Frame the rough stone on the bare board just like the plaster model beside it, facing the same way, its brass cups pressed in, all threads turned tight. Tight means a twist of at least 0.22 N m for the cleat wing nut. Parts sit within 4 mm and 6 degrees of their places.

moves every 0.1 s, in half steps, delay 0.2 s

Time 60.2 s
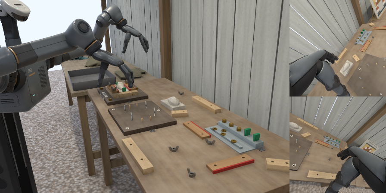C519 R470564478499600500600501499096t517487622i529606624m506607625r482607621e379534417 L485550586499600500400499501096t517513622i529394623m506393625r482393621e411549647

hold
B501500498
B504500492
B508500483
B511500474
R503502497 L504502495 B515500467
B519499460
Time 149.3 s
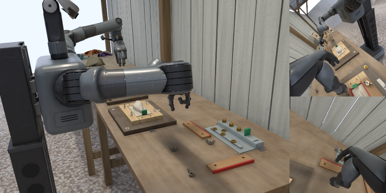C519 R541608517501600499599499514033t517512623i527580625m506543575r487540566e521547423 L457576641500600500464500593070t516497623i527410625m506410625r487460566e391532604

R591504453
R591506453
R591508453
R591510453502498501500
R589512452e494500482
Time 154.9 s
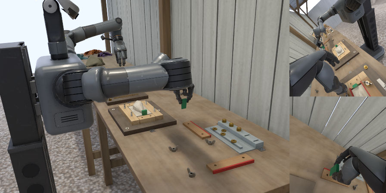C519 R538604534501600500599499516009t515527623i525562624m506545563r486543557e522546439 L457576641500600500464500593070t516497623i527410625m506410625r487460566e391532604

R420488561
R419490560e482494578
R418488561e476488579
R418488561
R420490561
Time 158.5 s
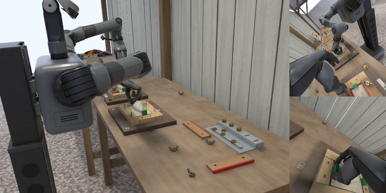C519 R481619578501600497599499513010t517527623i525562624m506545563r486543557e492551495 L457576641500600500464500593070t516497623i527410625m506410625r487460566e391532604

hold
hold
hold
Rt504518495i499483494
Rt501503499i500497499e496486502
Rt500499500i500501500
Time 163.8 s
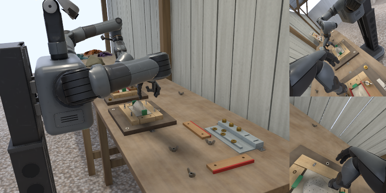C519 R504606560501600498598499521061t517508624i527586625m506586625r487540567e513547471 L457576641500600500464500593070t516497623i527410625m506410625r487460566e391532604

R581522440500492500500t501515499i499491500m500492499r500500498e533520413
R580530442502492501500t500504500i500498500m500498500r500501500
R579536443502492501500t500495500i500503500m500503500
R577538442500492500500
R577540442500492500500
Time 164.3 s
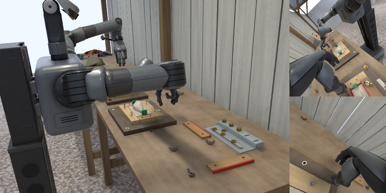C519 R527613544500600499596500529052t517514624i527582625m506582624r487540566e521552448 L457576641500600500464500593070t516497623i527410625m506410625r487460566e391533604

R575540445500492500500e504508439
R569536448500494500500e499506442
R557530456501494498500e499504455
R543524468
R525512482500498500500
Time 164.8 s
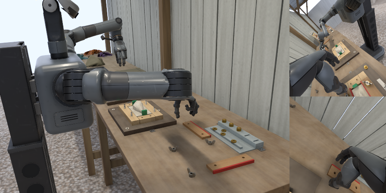C519 R546623529500600499593500536060t517508624i527585625m506585624r487541566e522554431 L457576641500600500464500593070t516497623i527410625m506410625r487460566e391532604

R512504492
hold
hold
R500500500
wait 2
R500502500
R500506500
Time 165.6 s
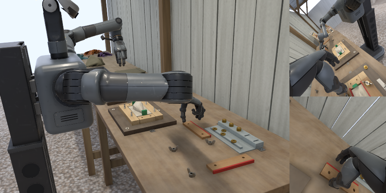C519 R549625527500600499593500537060t517508624i527585625m506585624r487541566e522555429 L457576641500600500464500593070t516497623i527410625m506410625r487460566e391531604

R497514500
R497520500502500501500
R500524500
R500526500
R497522500
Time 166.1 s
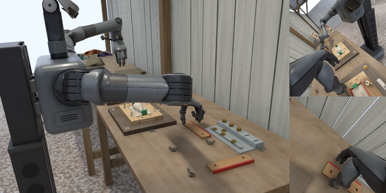C519 R549629527500600500593500536060t517508624i527585625m506585624r487541566e521558429 L457576641500600500464500593070t516497623i527410625m506410625r487460566e391531604

R498516499
R501510498
hold
R500506500t500501500
hold
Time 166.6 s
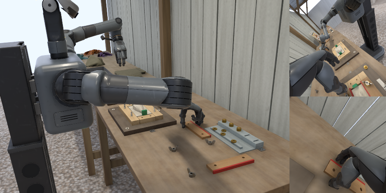C519 R549633527499600500593501537060t517508624i527585625m506585624r487541566e521560430 L457576641500600500464500593070t516497623i527410625m506410625r487460566e391531604

hold
Rt500503500i500498500m500498501
Rt500505500i500496500m500495500
hold
Rt500505500i500496500m500495500
Rt500505500i500495500m500495500
Rm500495500
Rt500505500i500495500m500495500
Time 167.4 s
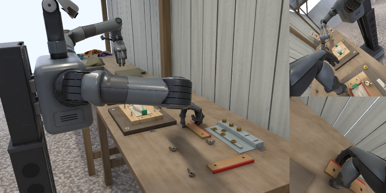C519 R549633527500600500593500537053t516510624i527580625m506579624r487541566e521560430 L457576641500600500464500593070t516497623i527410625m506410625r487460566e391531604

Rt500505500i499494500m500495500
Rt500505500m500495500
Rt501505500i499494500m500495500
Rt501501500i499494500m500501500
Ri499493500m500501500
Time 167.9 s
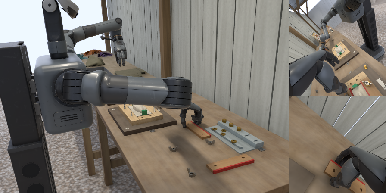C519 R549633527500600500593500537045t516512624i526574625m506572625r487541566e521560430 L457576641500600500464500593070t516497623i527410625m506410625r487460566e391531604

Ri499493499
Ri499492499
Rt500510500i499494499m500496499
Rt501525496i499488497m500489497r500500498
Rt503539490i498481494m500484494r500500497
Rt504541488i498479493m500483493
Rt504542487i498478493m500481493r500500497
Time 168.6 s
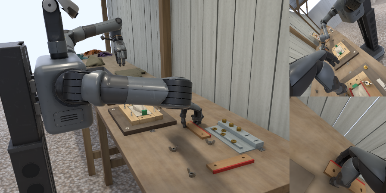C519 R549633527500600500593500537041t516513624i526570625m506571624r487541565e521560430 L457576641500600500464500593070t516497623i527410625m506410625r487460566e391531604

Rr500500497
Rr500500497
Rt505541487r500500497
hold
Ri498478493r500501497
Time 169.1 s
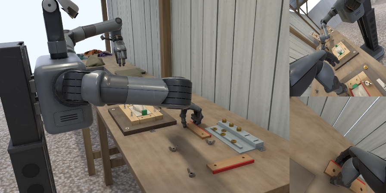C519 R549633527500600500593500536039t516514624i526570625m506571624r487541560e521560430 L457576641500600500464500593070t516497623i527410625m506410625r487460566e391531604

hold
hold
R501504498r500501499
R501500498
R501494498
R500482497500498500500
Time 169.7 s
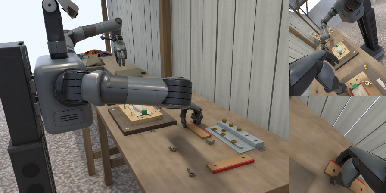C519 R549633527500600500593500537039t516514624i526570625m506571624r486542557e521560430 L457576641500600500464500593070t516497623i527410625m506410625r487460566e391531604

R497472500501494498500
R495466503500488500500
R491466505500482500500e502472494
R489470507498478499500
R485474508498472499500
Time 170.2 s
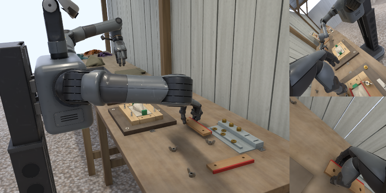C519 R548626527500600500590500544039t516515624i526570625m506571624r486542557e521555427 L457576641500600500464500593070t516497623i527410625m506410625r487460566e391532604

R484480510500468500500
R482486509500464500500
R481490510500462500500
R483492512500464500500
R483492512500464500500
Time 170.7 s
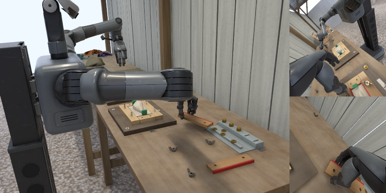C519 R543621530500600500572500570039t516515624i526570625m506571624r486542557e521551424 L457576641500600500464500593070t516497623i527410625m506410625r487460566e391532604

R481492510500464500500
R481490510500464500500e499478504
R482490509500464500500
R482492509499464502500
R483492512499464502500
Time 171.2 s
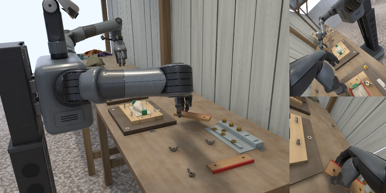C519 R538619533500600500543500590039t516515624i526570625m506571624r486542557e521547424 L457576641500600500464500593070t516497623i527410625m506410625r487460566e391532604

R483490512500464500500
R481492510500464500500
R481492510500462500500
R481492510498462499500t506541487
R481492510500462500500
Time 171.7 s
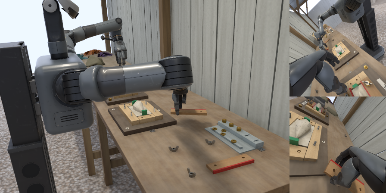C519 R534617536499600500510500600039t516515624i526570625m506571624r486542557e521543427 L457576641500600500464500593070t516497623i527410625m506410625r487460566e391532604

R483492512500464500500
R483492512500464500500
R481492510500462500500
R482492509498462499500
R482490509498464499500e503510528
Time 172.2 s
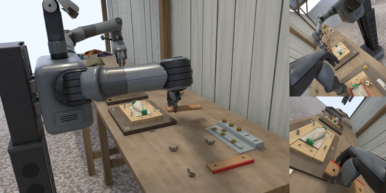C519 R529614539499600500475500597039t517514624i526570625m506570624r486542557e522546431 L457576641500600500464500593070t516497623i527410625m506410625r487460566e391532604

R481492510500464500500e501510527
R483492512500464500500
R483492512500464500500
R484490510500464500500
R482492509500464500500
